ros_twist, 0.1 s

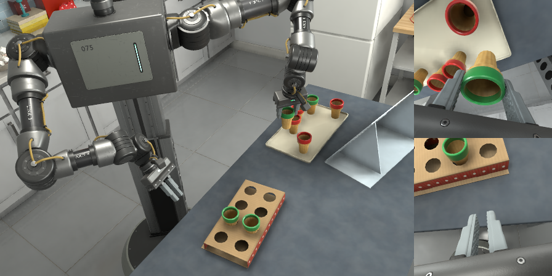R 354 120 973, 38 49 -79, 79 -61 0, 13. L 87 566 1031, -29 -2 -96, 9 -100 -1, 54. Base. Camera 1224 216 1905, -77 3 -63, 12 99 -11

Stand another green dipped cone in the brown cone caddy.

right_twist: {linear: {x: 0.000, y: 0.000, z: 0.000}, angular: {x: 0.00, y: 0.00, z: 0.00}}
right_gripper: {position: 0.013}
left_twist: {linear: {x: 0.168, y: -0.227, z: 0.005}, angular: {x: 0.00, y: 0.01, z: 0.06}}
left_gripper: {position: 0.053}
cmd_vel: {linear: {x: 0.000, y: 0.000}, angular: {z: 0.00}}
